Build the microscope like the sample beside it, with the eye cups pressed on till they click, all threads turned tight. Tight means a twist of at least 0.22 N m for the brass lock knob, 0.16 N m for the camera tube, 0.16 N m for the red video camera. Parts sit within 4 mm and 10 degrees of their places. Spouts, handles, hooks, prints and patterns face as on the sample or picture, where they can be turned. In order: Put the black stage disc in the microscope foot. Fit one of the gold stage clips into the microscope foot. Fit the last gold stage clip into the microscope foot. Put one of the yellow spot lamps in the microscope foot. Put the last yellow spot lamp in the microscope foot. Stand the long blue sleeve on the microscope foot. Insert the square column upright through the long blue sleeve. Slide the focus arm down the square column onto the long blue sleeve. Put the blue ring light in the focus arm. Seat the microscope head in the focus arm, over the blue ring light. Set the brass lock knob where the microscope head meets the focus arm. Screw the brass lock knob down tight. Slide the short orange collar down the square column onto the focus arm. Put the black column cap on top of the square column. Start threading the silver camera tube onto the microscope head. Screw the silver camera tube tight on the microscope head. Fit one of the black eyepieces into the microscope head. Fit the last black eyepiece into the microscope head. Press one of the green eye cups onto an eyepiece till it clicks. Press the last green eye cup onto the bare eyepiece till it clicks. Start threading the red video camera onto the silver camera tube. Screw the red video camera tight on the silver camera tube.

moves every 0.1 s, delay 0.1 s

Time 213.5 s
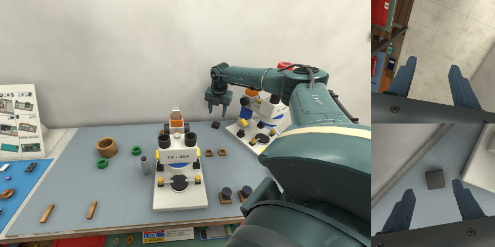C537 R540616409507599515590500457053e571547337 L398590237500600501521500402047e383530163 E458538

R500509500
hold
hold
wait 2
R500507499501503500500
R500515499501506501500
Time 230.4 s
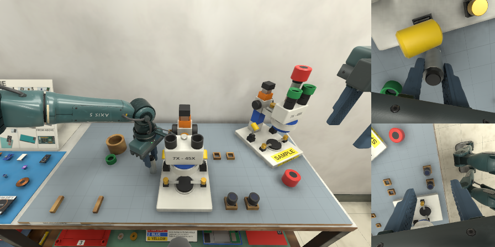C537 R572550299499600500503500400050e627527261 L471621340500600500450500413025e414538299 E498538

L500482500
L500470500
L501463499500499500500e498478496
L501458499
L501458499
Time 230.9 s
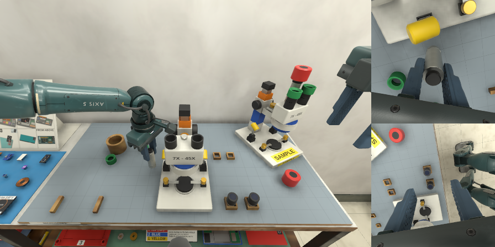C537 R572550299499600500503500400050e627527261 L471608340500600500451500413025e413529297 E498538

L502458498500499500500
L503457498
L504457498500499500500
L504457498500499500500
L506456497500498500500
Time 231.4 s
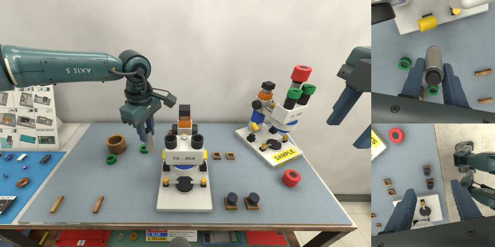C537 R572550299499600500503500400050e627527261 L472585339500600500452500412025e413519294 E498538

L508455495500497500500
L512455493501497500500
L515456492501497500500
L521459490501495500500
L527464486501494500500
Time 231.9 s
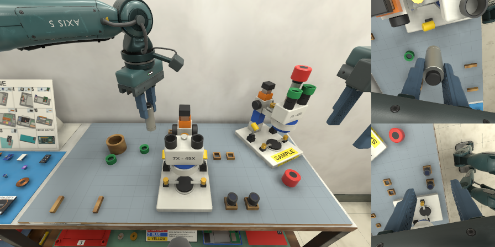C537 R572550299499600500503500400050e627527261 L478561336500600501457501410025e418508292 E498538

L536474481501493500500
L542486479502491500500e528482497
L538502482502492500500
L529514486501494499500
L516518493500497499500
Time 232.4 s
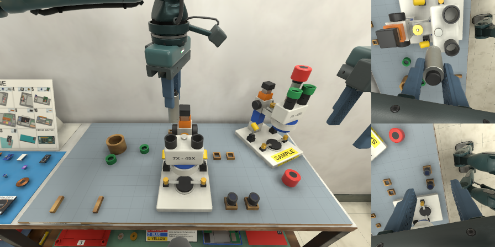C537 R571550299499600500503500400050e627527261 L497554327499600504470504405025e430502291 E498538

L506515498
L501508499
hold
hold
L500500501
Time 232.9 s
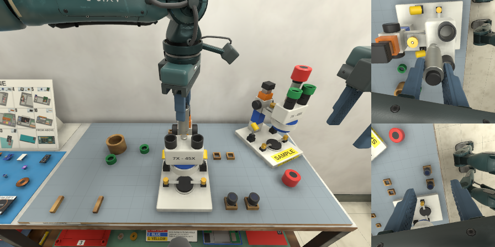C537 R572550299499600500503500400050e627527261 L500559326500600504472504404025e431503292 E498538

L500501501
L500505501
L501510501499499500500
L501511501
L500509500
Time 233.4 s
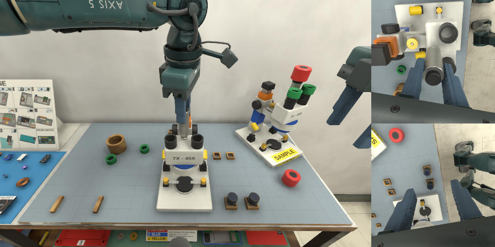C537 R572550299499600500503500400050e627527261 L500562326500600503472503404025e431504293 E498538

L500507500
L500506500
L500504500
hold
L500502501
hold
L500500500
hold
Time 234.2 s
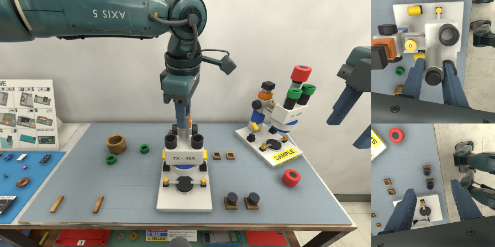C537 R572550299499600500503500400050e627527261 L500564326500600503473503404025e431505294 E498538

hold
hold
L500501501500512500500
L500502501500525500500
L500502501500538501500
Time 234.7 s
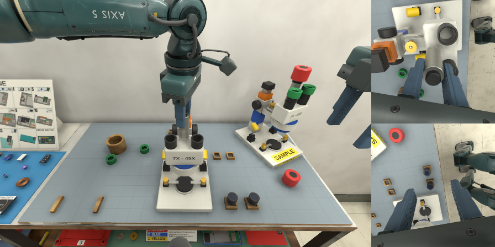C537 R572550299499600500503500400050e627527261 L500564326500600503457503410025e431506294 E498538

L500502501500547501500
L500502501500552501500
L499502501500554502500
L499502501500555502500
L499502501500555502500
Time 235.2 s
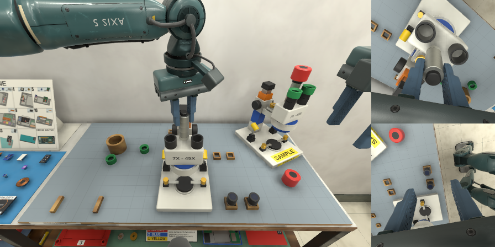C537 R572550299499600500503500400050e627527261 L500564326501600503402502481025e429512297 E498538

L499502501500554502500
L499502501500555502500
L499502501500555502500
L499502501500554502500e500507503
L499502501500554502500
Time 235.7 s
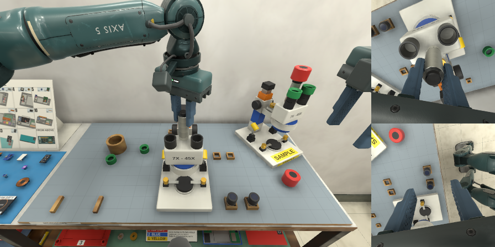C537 R572550299499600500503500400050e627527261 L500564326502600502430500572025e429517299 E498538

L500503501500555502500
L500503501500555502500
L500503501500555502500
L499503502500554502500
L499502502500555502500
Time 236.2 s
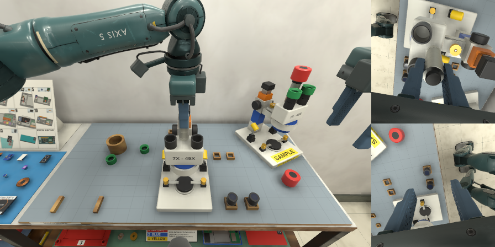C537 R572550299499600500503500400050e627527261 L500565326501600501522499598025e430522301 E498538

L499503502500555502500
L500503502501555502500
L500503502501554502500
L500503502500554502500
L500503502500555502500e501504501
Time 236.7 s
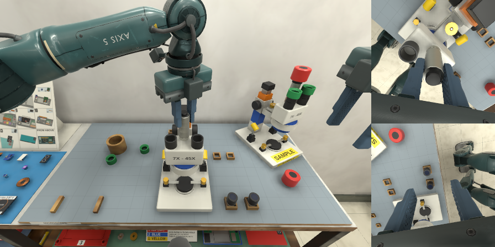C537 R572550299499600500503500400050e627527261 L500565326500600501594499535025e431525302 E498538

L500503502501555502500e500500500
L500503502501554502500e499493498
L500503502500552502500
L500502502500543501500
L500503501501532501500
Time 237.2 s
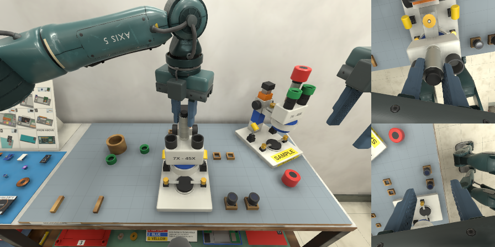C537 R572550299499600500503500400050e627527261 L500565326500600501585501447025e431524302 E498538

L500503501501518500500
hold
hold
L500500501500500500500
hold
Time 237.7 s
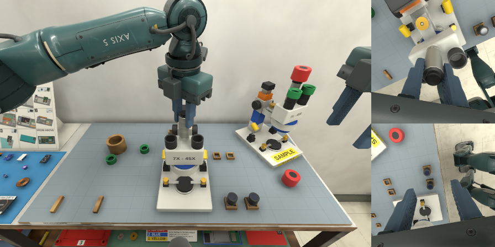C537 R572550299499600500503500400050e627527261 L500565326500600502575501434025e431525302 E498538

hold
hold
L500501500500500500510
L500501500500500500508
L500500500
L500500501501494499500
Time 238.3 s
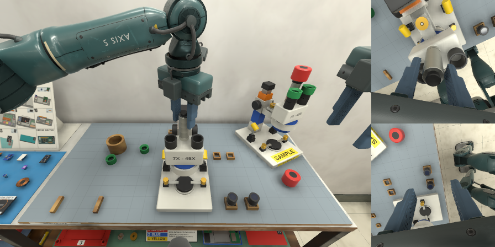C537 R572550299499600500503500400050e627527261 L500565326500600502575501434033e430525302 E498538

L500500501501487499500
L500500501500476499500
L500500501500466498500
L500500500500456498500
L500500500500450498500
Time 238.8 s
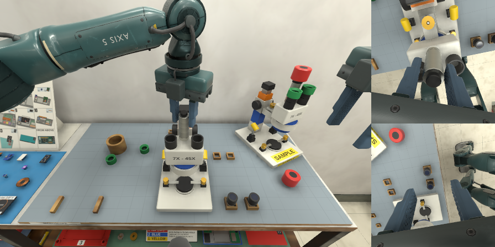C537 R572550299499600500503500400050e627527261 L500565326501600502595500470033e430524301 E498538

L500500500500446498500
L500500500500446498500
L500500500500446498500e499491497
L500500500500445498500
L500500500499445498500
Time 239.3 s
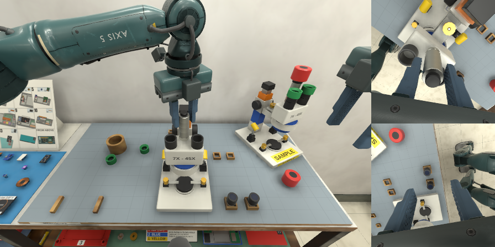C537 R572550299499600500503500400050e627527261 L500565326501600503578498562033e430520300 E498538

L500500500499446498500
L500500500500446498500
L500500500500446498500
L500500500500445498500
L500500500500446498500e501488496
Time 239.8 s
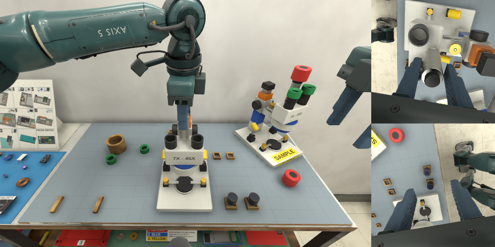C537 R572550299499600500503500400050e627527261 L500565326501600502490498600033e429517299 E498538

L500500500500446499500
L500499500500445499500
L500500500500445498500
L500500500500446498500
L499500500500446498500
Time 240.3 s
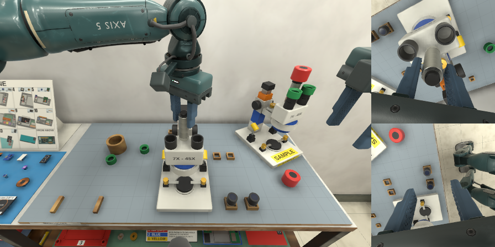C537 R572550299499600500503500400050e627527261 L500565326501600502411500546033e430512297 E498538

L500500500500446498500
L500500500500445498500e502488494
L500500500500446498500
L500499500500450498500
L500500500500456499500
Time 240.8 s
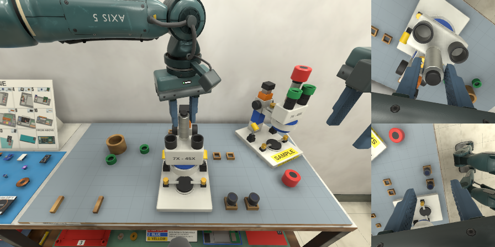C537 R572550299499600500503500400050e627527261 L500565326501600502413502451033e431506294 E498538

L500500500500472499500
hold
L500500500500498500500
L500500501500500500485
hold
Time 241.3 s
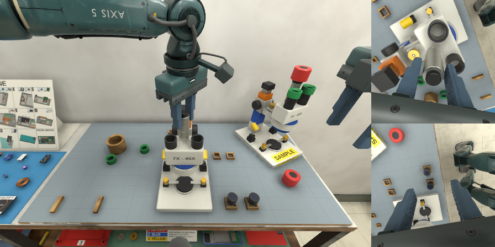C537 R572550299499600500503500400050e627527261 L500565326501600502434502425033e431504293 E498538

L500500500
hold
L500500500500501500500
L500500500500509501500
L500500500500521501500
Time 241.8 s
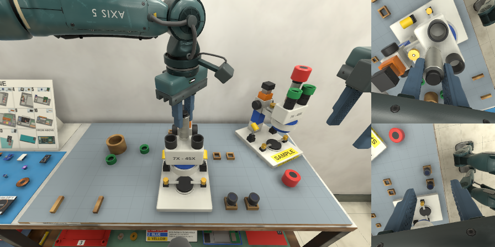C537 R572550299499600500503500400050e627527261 L500565326501600502430502428026e431505293 E498538

L500500500500535501500
L500500500500546502500
L500500500500552502500e499508504
L500500500500554502500
L500500500500554502500
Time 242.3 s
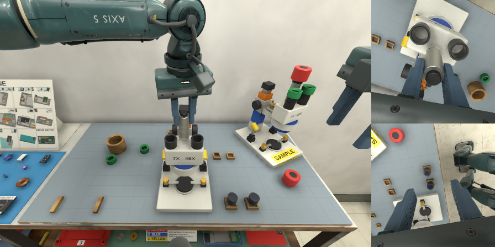C537 R572550299499600500503500400050e627527261 L500565326501600502400501502025e430509296 E498538

L499500500500554502500
L499500500500555502500
L499500500501555502500
L499500500501555502500
L499500500501555502500
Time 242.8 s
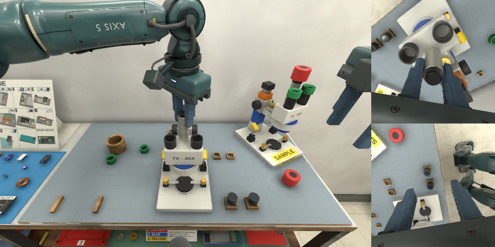C537 R572550299499600500503500400050e627527261 L500565326501600502448499585025e429515298 E498538

L499500500500555502500e500505502
L499500501501555502500
L499500501501555502500
L499500501501554502500
L499500501501554502500
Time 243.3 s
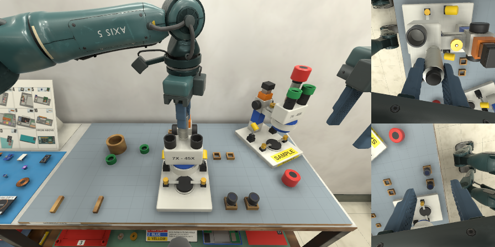C537 R572550299499600500503500400050e627527261 L500565326501600502544498590025e429519300 E498538

L499501501501555502500
L500501502501555502500
L500501502501555502500
L500501502501555502500
L500501502501554502500
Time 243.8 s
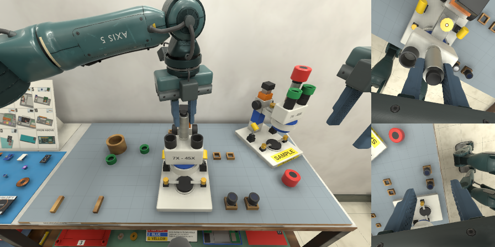C537 R572550299499600500503500400050e627527261 L500565326501600502599499511025e430524301 E498538

L500501502501554502500e501503501
L500501502501553502500
L500501502501546501500
L501501502500534501500
L501501502500520501500
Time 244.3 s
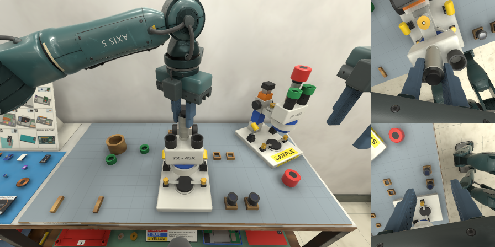C537 R572550299499600500503500400050e627527261 L500565326500600502574501432025e430526302 E498538

L501501501501508500500
hold
hold
L501500502500500500510
L501500502500500500507
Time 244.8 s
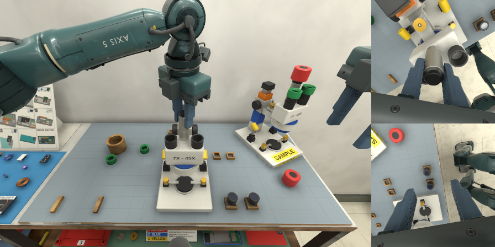C537 R572550299499600500503500400050e627527261 L500565326500600502568501427027e430526302 E498538

hold
hold
L500500499501499500500
L500500500500494499500
L500500500500487499500
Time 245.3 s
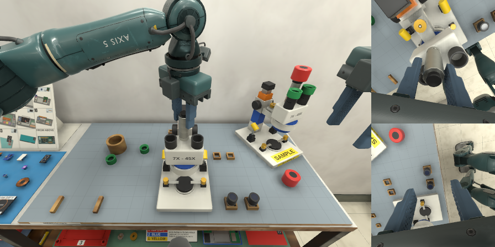C537 R572550299499600500503500400050e627527261 L500565326501600502570501429032e430526302 E498538

L500501500500476499500
L500500500500465499500
L500500500500455499500
L500500500500448498500
L500500500500445498500e498491497
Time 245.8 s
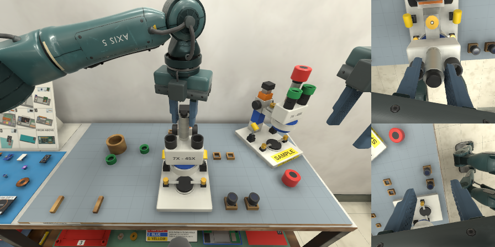C537 R572550299499600500503500400050e627527261 L500565326501600502599500489032e430524301 E498538

L500500500500444498500
L500500500500444498500
L500500500500444498500
L500500500500444498500
L500500500500445498500
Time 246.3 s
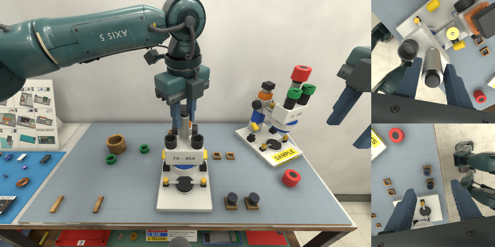C537 R572550299499600500503500400050e627527261 L500565326500600502561498579032e430520300 E498538

L500499500500445498500
L500499500500444498500e500491497
L500500500500444498500
L500500500500444498500
L500501500500445498500
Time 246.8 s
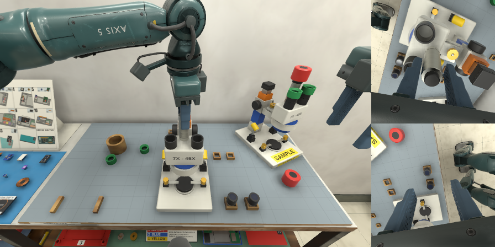C537 R572550299499600500503500400050e627527261 L500565326501600502464498593032e430516299 E498538

L500500500500445498500e500488495
L500500500500445498500
L500499500500444498500
L500500500500444498500
L500500500500444498500
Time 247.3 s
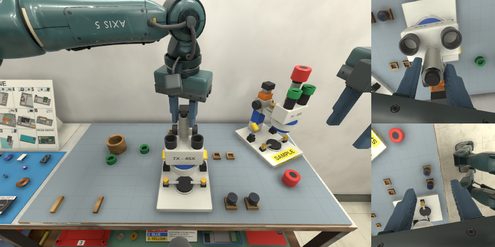C537 R572550299499600500503500400050e627527261 L500565326501600502402500518032e430511296 E498538

L500500500500445498500
L500499500500445498500
L500500500499444498500e504486493
L499500500499444498500
L500500500500448498500
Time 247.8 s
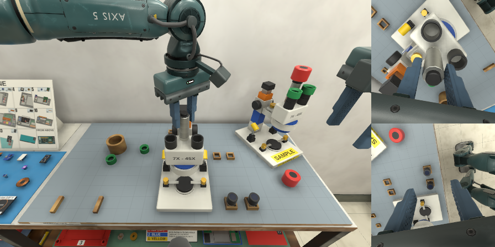C537 R572550299499600500503500400050e627527261 L500565326501600502433502426032e431504293 E498538

L500500500500456499500
L500500500500471500500
hold
hold
L500500500500500499485
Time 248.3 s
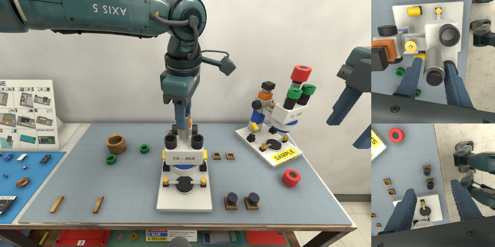C537 R572550299499600500503500400050e627527261 L500565326500600502471502404032e433502292 E498538

hold
L500500500500500500500
hold
L500500501500501500500
L500500501500510501500
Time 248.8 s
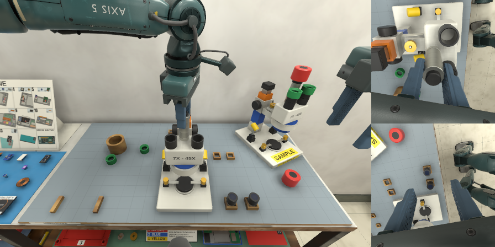C537 R572550299499600500503500400050e627527261 L500565326501600502471502404026e432502292 E498538

L500500501500521501500
L500500501500534501500
L500500501500546502500
L500500500500553502500
L500500500501554502500
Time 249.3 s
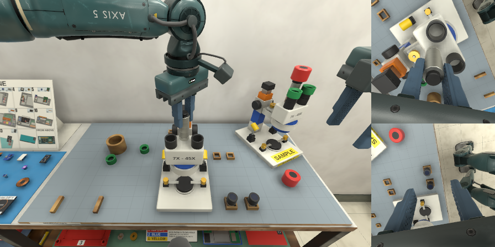C537 R572550299499600500503500400050e627527261 L500565326501600502418502443026e431506294 E498538

L500500500501555502500
L500500500501555502500
L499500500501555502500
L499500500501555502500e499507503
L499500500501555502500
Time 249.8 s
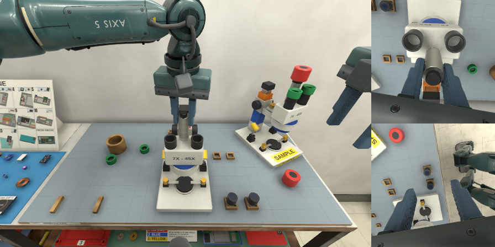C537 R572550299499600500503500400050e627527261 L500565326501600502408500539026e430512297 E498538

L500500500501555502500
L500500500501555502500
L499500501501555502500
L499500501500556502500
L499500501501555502500
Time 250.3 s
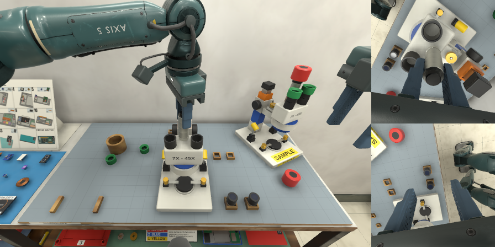C537 R572550299499600500503500400050e627527261 L500565326501600501484499599026e429517299 E498538

L500501501501555502500
L499501501501555502500e500505502
L500501501501555502500
L500501501500555502500
L500501502500555502500
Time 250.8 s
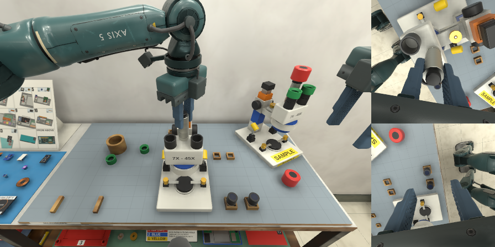C537 R572550299499600500503500400050e627527261 L500565326501600502575498566026e430521301 E498538

L499501501501556502500
L500501501501555502500
L500501502500555502500
L500501502500554502500
L500501502500553501500
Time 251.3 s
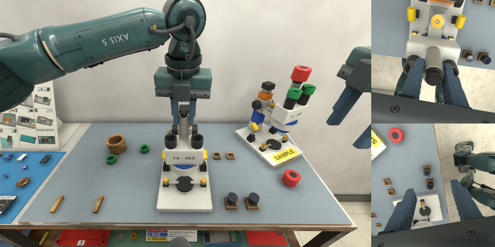C537 R572550299499600500503500400050e627527261 L500565326500600502596500472026e430525302 E498538

L500501501500545501500e499501500
L500501501500534501500
L500501501500521501500
hold
hold
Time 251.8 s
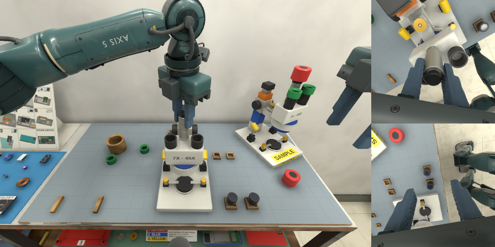C537 R572550299499600500503500400050e627527261 L500565326501600502568501427026e430526302 E498538

L501501501500500500510
L501501501500500500507
hold
L500500500500499500500
hold
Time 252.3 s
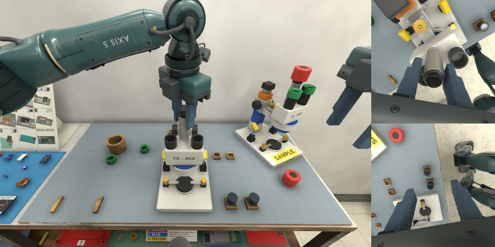C537 R572550299499600500503500400050e627527261 L500565326501600502568501427033e430526302 E498538

L500500500500494500500
L500500500500487500500
L500500500500476499500
L500500500500465498500
L500500500500455498500
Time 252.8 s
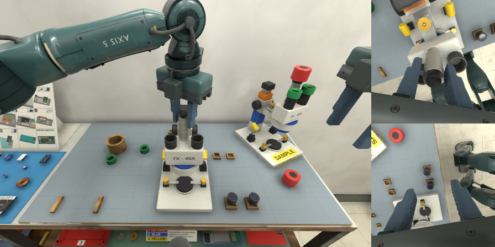C537 R572550299499600500503500400050e627527261 L500565326501600502589500454033e430525302 E498538

L500500500500448499500
L500500500500445499500
L500500500500444498500
L500500500500444498500
L500500500500444498500e499491497
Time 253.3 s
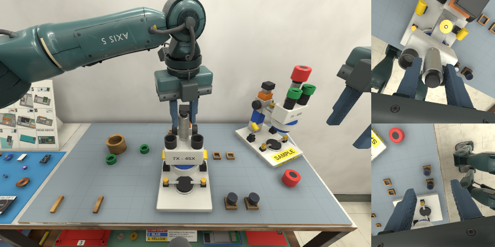C537 R572550299499600500503500400050e627527261 L500565326500600502587499549033e430523301 E498538

L500500500500444498500
L500499500500444498500
L500499500500445498500
L500500500500444498500
L500501500500444498500
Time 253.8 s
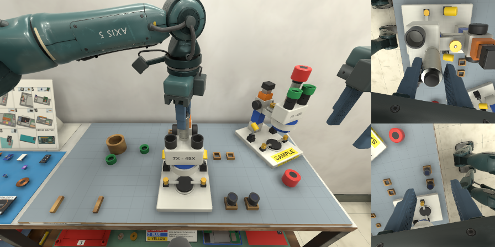C537 R572550299499600500503500400050e627527261 L500565326501600502504498600033e430518300 E498538

L500500500500444498500
L500500500500445498500e500487495
L500500500500444498500
L500499500500444498500
L500500500500444498500
